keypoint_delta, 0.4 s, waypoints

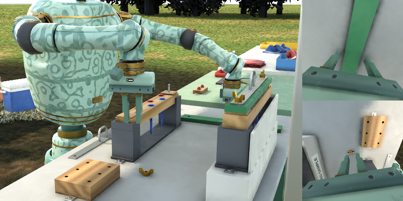R -49 299 1001, 0 100 1, -98 0 18, 20. L 317 452 1527, 0 100 -1, -40 -1 -92, 72. Base. Camera 486, 0 24 97, 100 0 0

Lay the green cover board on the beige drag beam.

R500500500 L500520500500499499500499499
